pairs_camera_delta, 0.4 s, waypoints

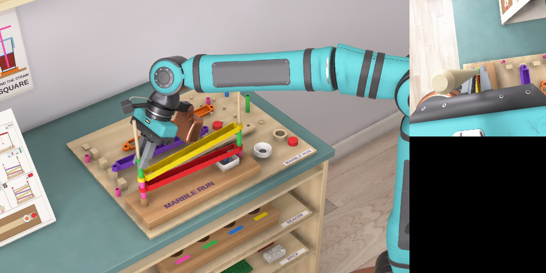R -151 59 1611, -35 88 32, -64 -47 61, 11. Camera 1209, -4 -79 -62

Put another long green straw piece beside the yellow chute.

position x=+0 y=+1 z=+1 rotation rx=+0.1 ry=+0.1 rz=-0.1 grip=+15
